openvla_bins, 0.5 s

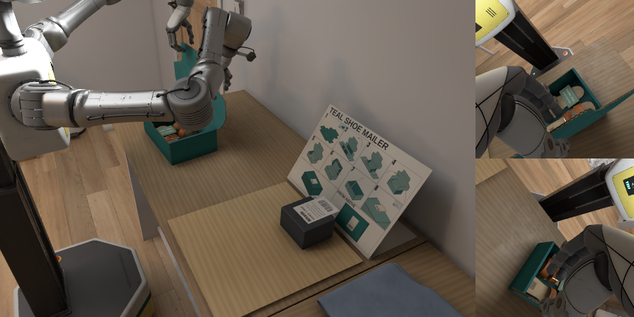R -61 -227 1297, 13 46 88, -86 49 -13, 34, tips 14 26 134, 25 76 135, 7 75 135, -11 77 132. L -201 -441 1483, 33 64 69, 79 -59 17, 31, tips 15 -27 134, 25 -74 136, 6 -74 135, -11 -75 132. Base. Camera 857, 0 -82 -57

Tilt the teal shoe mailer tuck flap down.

128 128 128 128 128 128 83 128 128 128 128 128 128 128 128 128 128 128 128 129 136 133 128 128 128 66 128 125 128 128 132 128 128 130 128 128 132 128 128 128 128
